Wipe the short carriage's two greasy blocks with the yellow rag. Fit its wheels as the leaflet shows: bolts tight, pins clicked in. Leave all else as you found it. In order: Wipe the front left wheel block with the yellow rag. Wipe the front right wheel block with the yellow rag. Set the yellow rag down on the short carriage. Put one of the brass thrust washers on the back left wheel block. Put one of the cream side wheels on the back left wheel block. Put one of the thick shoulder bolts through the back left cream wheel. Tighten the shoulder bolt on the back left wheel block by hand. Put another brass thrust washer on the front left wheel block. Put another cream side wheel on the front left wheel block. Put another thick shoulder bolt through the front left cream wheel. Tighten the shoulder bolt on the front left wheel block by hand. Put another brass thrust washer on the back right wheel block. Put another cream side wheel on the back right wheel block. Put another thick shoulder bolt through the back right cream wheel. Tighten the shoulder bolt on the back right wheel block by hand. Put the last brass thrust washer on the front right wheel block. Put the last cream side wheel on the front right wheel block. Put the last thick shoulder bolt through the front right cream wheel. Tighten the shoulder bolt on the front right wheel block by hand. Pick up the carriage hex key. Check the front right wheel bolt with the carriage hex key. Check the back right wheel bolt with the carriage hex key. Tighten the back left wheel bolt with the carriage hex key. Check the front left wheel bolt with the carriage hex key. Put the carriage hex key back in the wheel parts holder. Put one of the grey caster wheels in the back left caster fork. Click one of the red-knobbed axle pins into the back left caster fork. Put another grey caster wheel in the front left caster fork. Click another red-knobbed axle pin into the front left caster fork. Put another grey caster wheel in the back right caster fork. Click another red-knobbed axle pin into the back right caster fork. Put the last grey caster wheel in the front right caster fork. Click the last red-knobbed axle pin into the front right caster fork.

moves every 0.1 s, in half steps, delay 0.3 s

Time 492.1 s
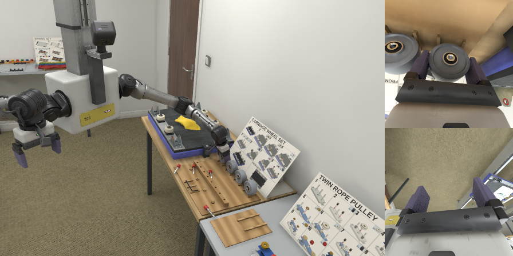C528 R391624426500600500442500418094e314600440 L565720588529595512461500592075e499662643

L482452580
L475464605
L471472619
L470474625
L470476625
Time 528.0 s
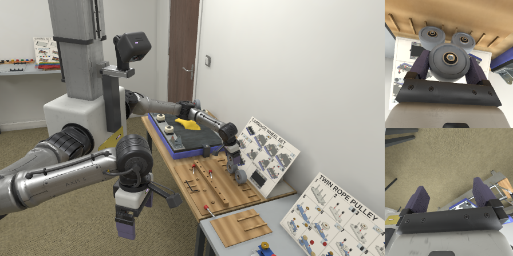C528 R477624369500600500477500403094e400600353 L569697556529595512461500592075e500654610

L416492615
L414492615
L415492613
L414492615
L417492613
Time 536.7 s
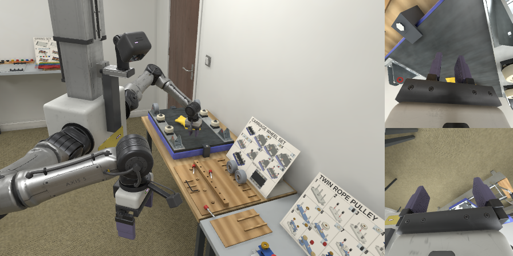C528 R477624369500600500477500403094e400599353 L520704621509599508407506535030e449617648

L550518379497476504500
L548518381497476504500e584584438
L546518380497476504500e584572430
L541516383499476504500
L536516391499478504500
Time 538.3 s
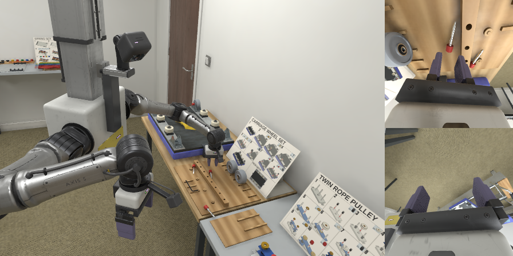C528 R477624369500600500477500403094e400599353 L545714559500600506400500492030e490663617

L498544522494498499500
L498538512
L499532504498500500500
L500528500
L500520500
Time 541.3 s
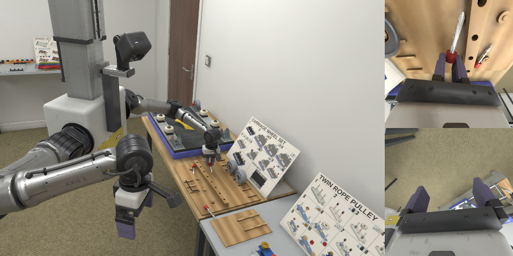C528 R477624369500600500477500403094e400599353 L541718571500600499401500484017e481660626

L436470606500466498500
L434472606500464498500
L432474608500464498500
L430476605500464498500
L427474603500464498500e430394504
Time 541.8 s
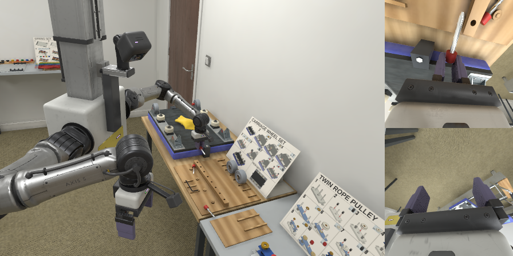C528 R477624369500600500477500403094e400599353 L527710596502600500409502458017e461636644

L425474602498464498500
L423476600498464498500
L421476600500464498500
L420476597500464498500
L418478597498464498500
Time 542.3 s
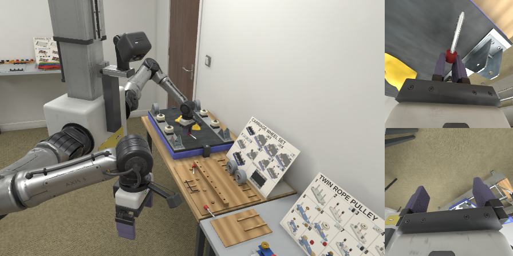C528 R477624369500600500477500403094e400600353 L506702627505600501431504428017e442606647

L416482595498464498500e437470489
L414484594500464498500
L410488592500464498500
L408490591498464498500
L409492587498464498500
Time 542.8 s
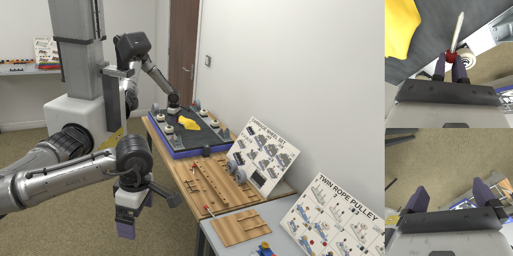C528 R477624369500600500477500403094e400600353 L484696654507600502459505409017e426590643

L407492587498464498500
L403492586498464498500
L402492584498464498500
L402492580498464498500
L401492578499464496500
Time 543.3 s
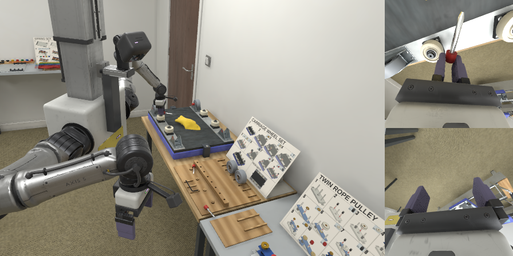C528 R477624369500600500477500403094e400600353 L459694678509600503492504400017e410590641

L399492577499466496500
L408502569498470498500
L427518554500474500500
L453538534500484500500
L477556516500492500500
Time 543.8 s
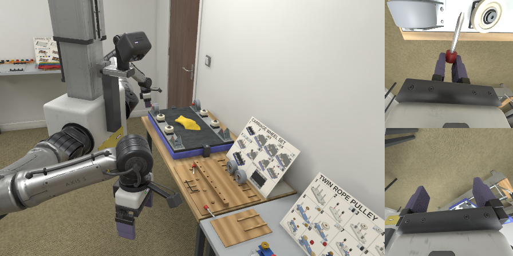C528 R477624369500600500477500403094e400600353 L435692698511599504523501403017e396597640

L493558505
L502544500
L502524502
hold
L500502500
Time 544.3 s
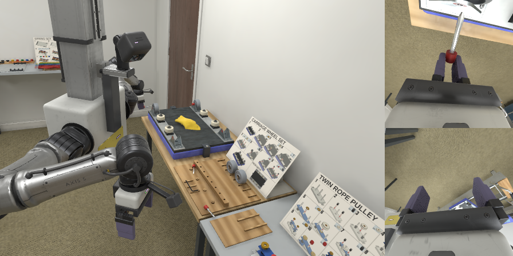C528 R477624369500600500477500403094e400600353 L420702708511599504539500408017e394610642

hold
hold
L508500501
L513500504
L515500507
L511500506
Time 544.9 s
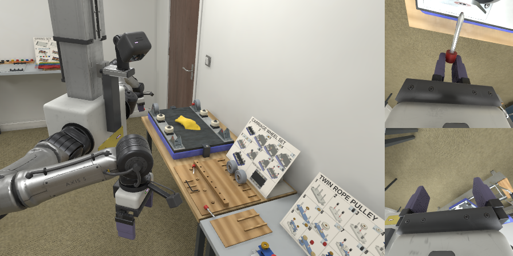C528 R477624369500600500477500403094e400600353 L420705708511599505539500408017e395612643

L508500503
hold
L502500498
hold
hold
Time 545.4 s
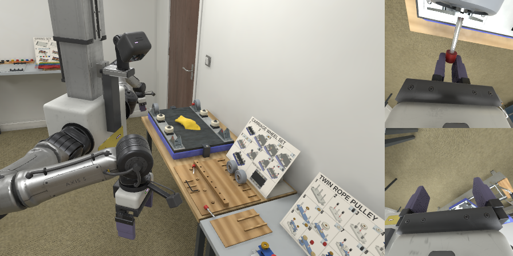C528 R477624369500600500477500403094e400599353 L423705710511599505539500408017e397613644

L506500501
L510500502
L513500504500500498500
L511500504
L508500501
hold
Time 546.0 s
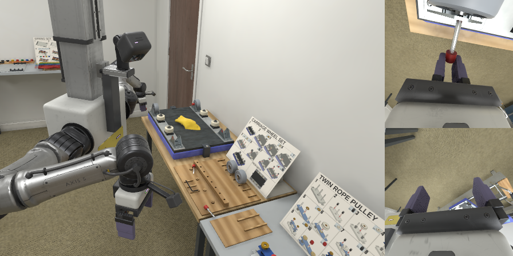C528 R477624369500600500477500403094e400599353 L424705710511599505539500408017e397613644

hold
L509500504
L517500507
L523498508
L526498511
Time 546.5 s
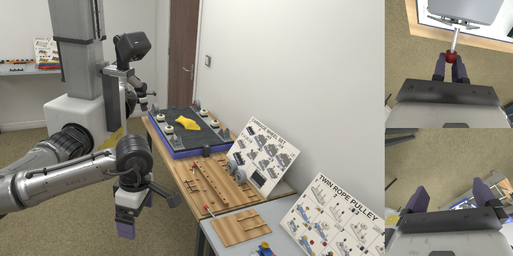C528 R477624369500600500477500403094e400599353 L426706710511599505539500408017e398613644

L530500512
L532500512
L538498515
L542498516
L534500512
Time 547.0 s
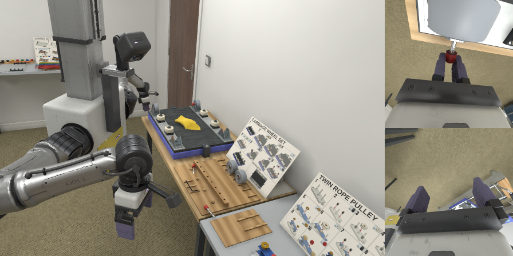C528 R477624369500600500477500403094e400599353 L429706712510599504539500408017e402615646

L525500509
L517500505
L515500505500500498500
hold
hold
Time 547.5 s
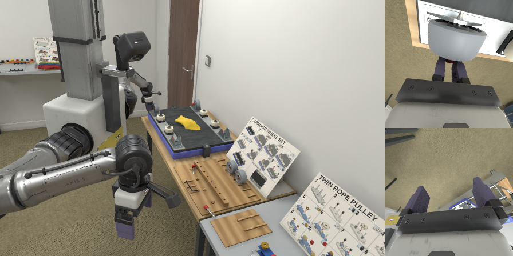C528 R477624369500600500477500403094e400599353 L434706714511599505539500408017e406616647

L512500502
L506500501
L502500498
L498500498
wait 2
L500500498500500500515
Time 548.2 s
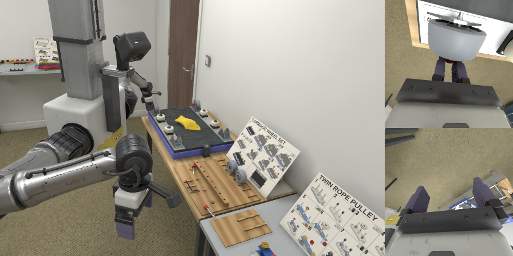C528 R477624369500600500477500403094e400600353 L434706714511599505539500408017e406616647

hold
L502500498
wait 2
L498498500
L492492499
L487484496
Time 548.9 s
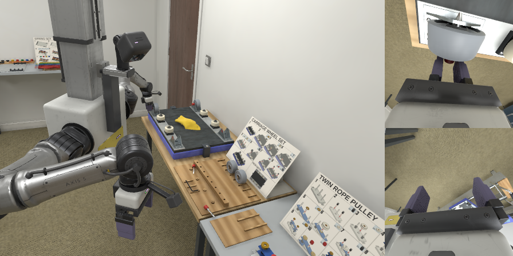C528 R477624369500600500477500403094e400599353 L435706714511599505539500408029e405616647

L481464493
L477444492
L479444492
L487458494
L494478497
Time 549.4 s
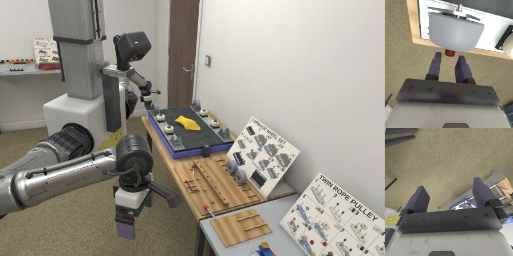C528 R477624369500600500477500403094e400600353 L432701713511599505539500408032e403612646

hold
hold
hold
L502512500497500508468
L504526501493500515500
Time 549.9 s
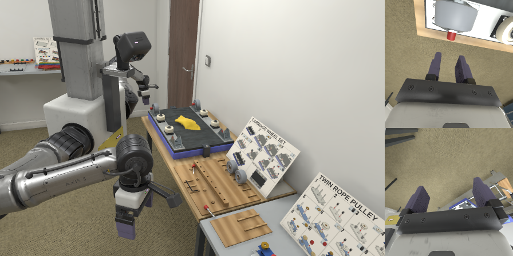C528 R477624369500600500477500403094e400600353 L429692712511599505539500408032e399606643

L508542501493500515500
L506550503494500511500
L504548503497500508500
L508538503
L513522504
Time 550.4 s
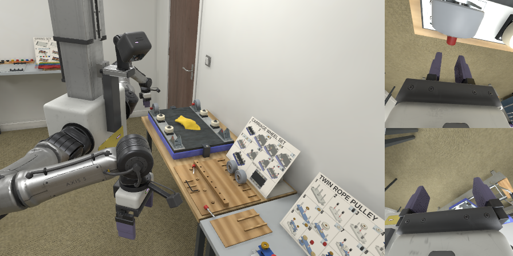C528 R477624369500600500477500403094e400599353 L430699712502600501539500408025e405609646

L517508507
L515502507
L517502507
hold
hold
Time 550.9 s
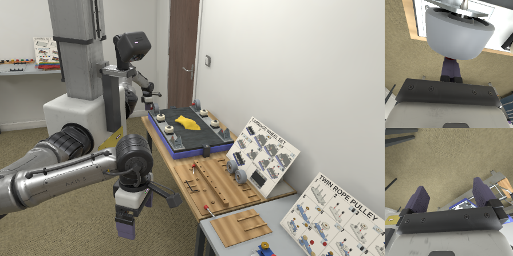C528 R477624369500600500477500403094e400599353 L432706713500600499539500408000e410616648

L508496501500500498530
L500488498
L491464494
L483442493
L481438494
L487450496
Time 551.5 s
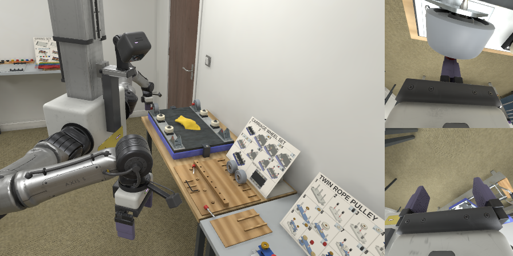C528 R477624369500600500477500403094e400600353 L432705713500600499539500408002e410615648

L494474497
L498492498
hold
L500500500
L502500498500502500540
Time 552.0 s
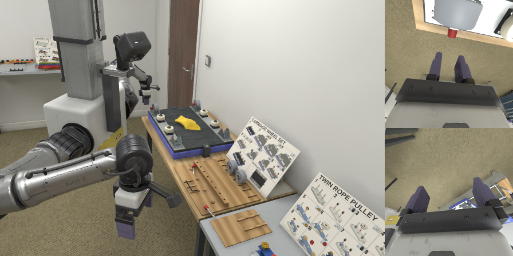C528 R477624369500600500477500403094e400599353 L428692712500600500539500408030e404606645

L515498486500510500540
L530496471500518500540
L554496447500532500540
L574498426500546500540
L587502414500554500540
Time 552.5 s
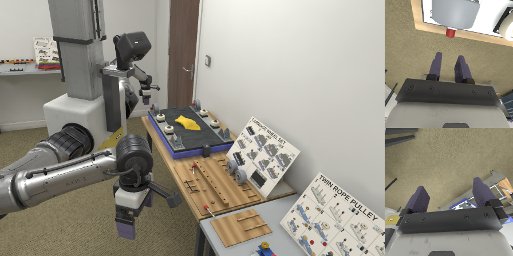C528 R477624369500600500477500403094e400599353 L430692710500600500536500407030e404605644

L592506409500556500540
L594508407500558500535
L594510407498558500500
L594510407498556500500
L592510409498556500500
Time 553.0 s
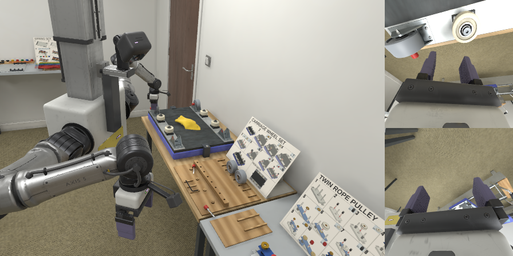C528 R477624369500600500477500403094e400599353 L449692691500600500495500400056e407595642

L592510409498558500500
L594510409500558498500
L594510407500556498500e546530514
L592512407498556500500e552538515
L592510409498558500500e558544515
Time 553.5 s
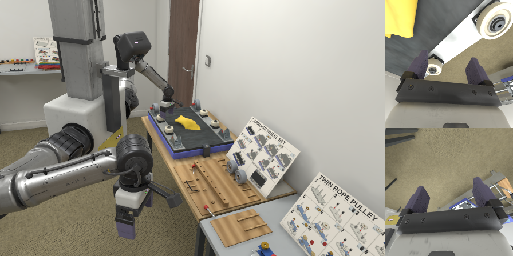C528 R477624369500600500477500403094e400599353 L474695666500600500444500417082e418594644

L592510409500558500500
L594510407500556500500
L594510407500556500500
L594510407500558500500
L592510407500556500500
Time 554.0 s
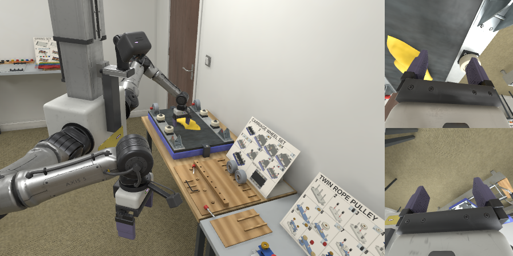C528 R477624369500600500477500403094e400599353 L500697641500600500409500458082e433604647

L592510409498556500500
L594510409498556500500
L594510407500556498500
L592512407500558498500
L592510407500558500500e596574438
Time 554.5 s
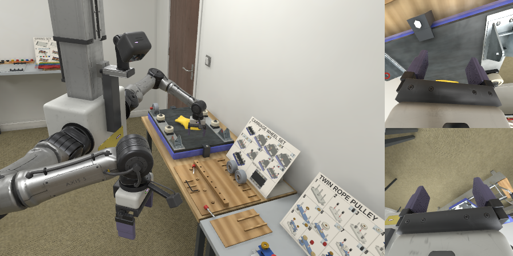C528 R477624369500600500477500403094e400599353 L525700616499600500401500510082e455626647

L594510407500558500500e598560428
L594508407500556498500
L592510409500556498500
L587512412500554498500
L582510419500550500500
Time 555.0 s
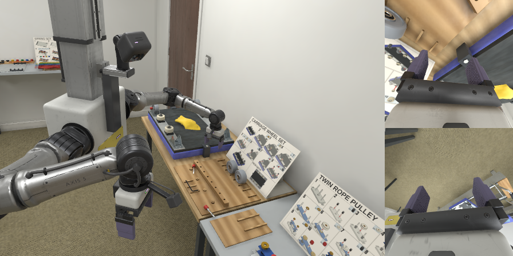C528 R477624369500600500477500403094e400599353 L550703591499600500420500560082e480647632

L562508438500538500500
L540504460500526498500
L519504485500512498500
hold
hold
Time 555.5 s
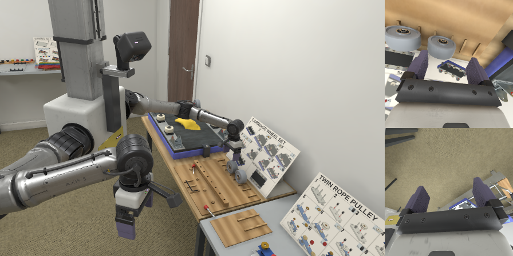C528 R477624369500600500477500403094e400599353 L572705568499600500456500590082e501655609

hold
L500518500500500500503
L500538500
L498552500
L498558500
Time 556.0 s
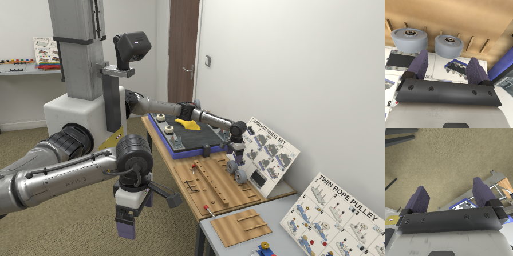C528 R477624369500600500477500403094e400600353 L575705566500600500461500592082e503656606

L500552500
L500538498e501508492
L500526500
L502516502
L500510502
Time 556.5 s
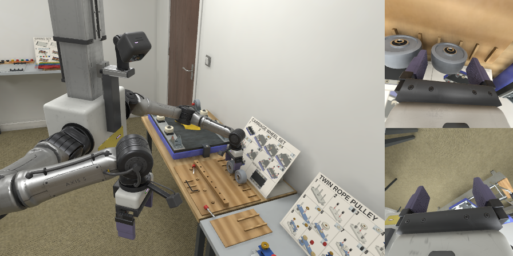C528 R477624369500600500477500403094e400600353 L574717566500600500461500592085e502661603

hold
hold
hold
L500498500500500500460
L500498500500500500460
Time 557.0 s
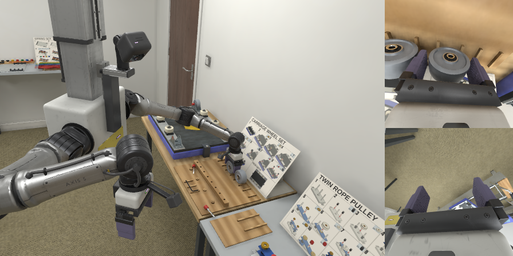C528 R477624369500600500477500403094e400600353 L574722566500600500461500592085e502662602

L500500500500500500460
hold
L500500500500500500460
L500500500500500500490
L500500500500500500490
L500500500500500500490
hold
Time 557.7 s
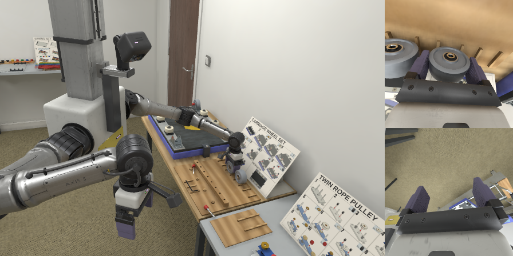C528 R477624369500600500477500403094e400600353 L574722566500600500461500592075e502662602

hold
L500498500
L500496500
L500484500
L500468500
L501452506
L501440516
L499438540
L497446571
L495454597
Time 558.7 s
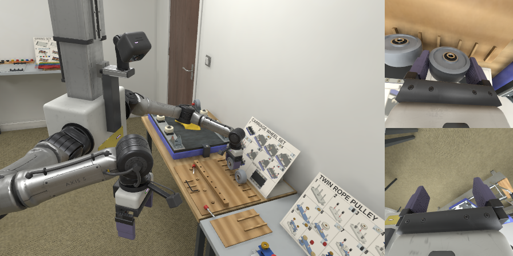C528 R477624369500600500477500403094e400600353 L574714567500600500461500592075e502659604

L494460611
L495462619
L495464621
L495462621e475466538
L495462621e476466532
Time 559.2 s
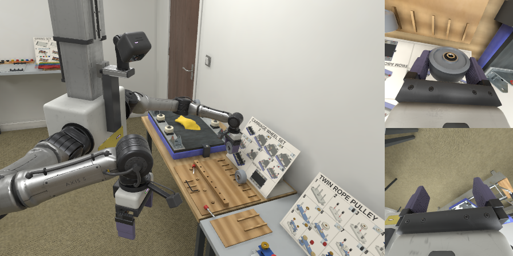C528 R477624369500600500477500403094e400600353 L573701590500600500461500592075e497652615

L495464621
L495466621
L496474615
L496486603
L496498577
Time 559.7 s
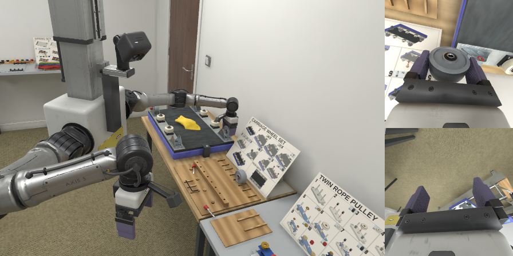C528 R477624369500600500477500403094e400599353 L572692623500600499461500592075e490644625

L497508548
L500510522
hold
hold
L500498500
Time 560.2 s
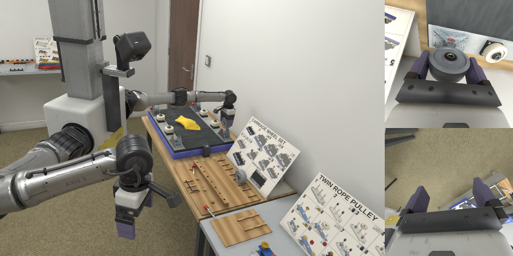C528 R477624369500600500477500403094e400600353 L570690644500600500461500592075e491642625

hold
L500506500
L502516500
L502528500
L500538500
L500540500
L500534500
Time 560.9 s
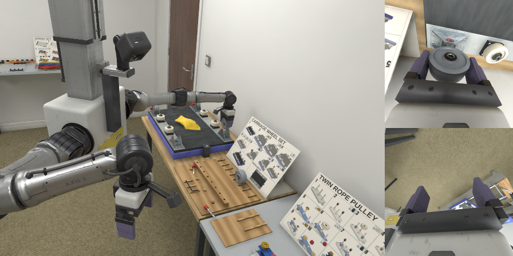C528 R477624369500600500477500403094e400599353 L571692644500600500461500592075e492642624

L502528500
L500524500
L500518498
L500514500
L502508500
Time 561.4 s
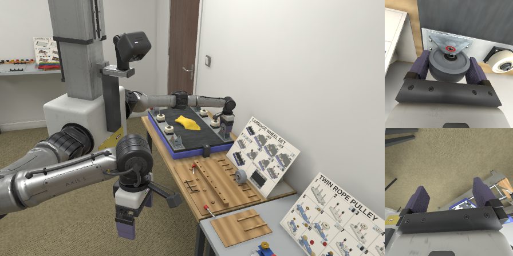C528 R477624369500600500477500403094e400599353 L571702645500600500461500592075e493646622

hold
hold
hold
L500500502500500500513
hold
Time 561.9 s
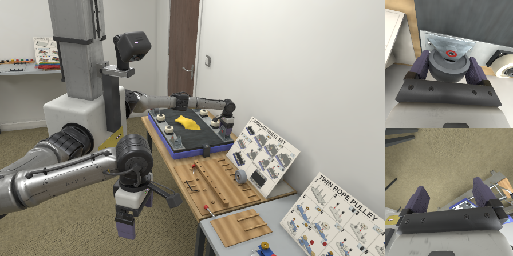C528 R477624369500600500477500403094e400599353 L571705644500600500461500592075e493648621

hold
hold
L500500500
hold
hold
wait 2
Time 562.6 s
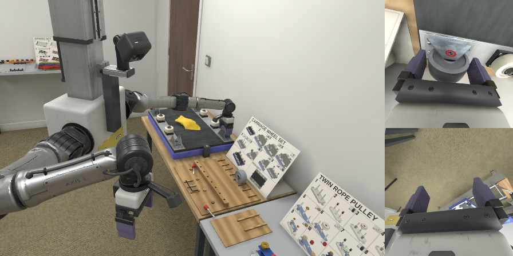C528 R477624369500600500477500403094e400599353 L571705645500600500461500592088e493648621

hold
L500492500
L500480500
L500462500
L500446500
L500446500
L500458500e498474510
L500474500e499480506
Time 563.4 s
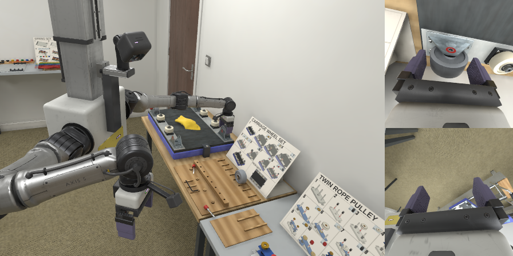C528 R477624369500600500477500403094e400599353 L571701644500600500461500592088e492646622

Le500492502
hold
hold
hold
L497500483500514500460
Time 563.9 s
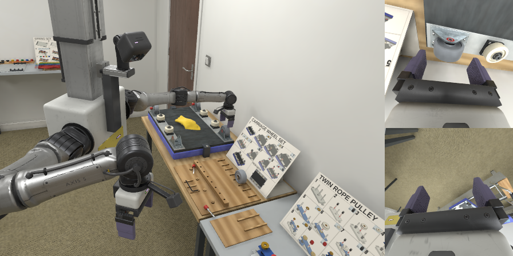C528 R477624369500600500477500403094e400600353 L571691644500600500461500592088e492641624

L492500464502530502460
L485500438502550502460
L481500415502568502500
L477504402501580504460
L476508394501584506460
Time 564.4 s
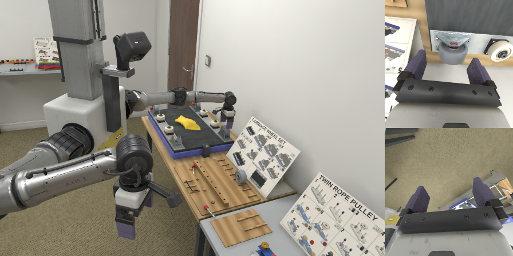C528 R477624369500600500477500403094e400600353 L570691639499600501476499597088e490642626

L477514392501588506464
L477516392499588506500
L477518392499588508500
L477518392499588508500
L477518390499586508500
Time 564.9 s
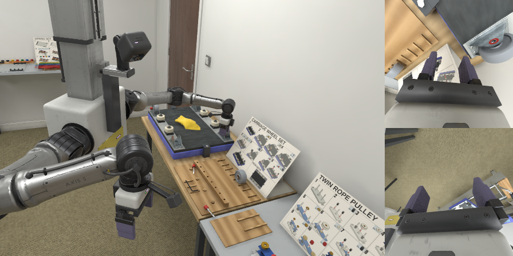C528 R477624369500600500477500403094e400600353 L563693612497600504550498587044e485643629

L477518392499586508500e527508474
L477516392499586508500e530510469
L478516395496586509500
L477518392496586509500
L477518392496586509500
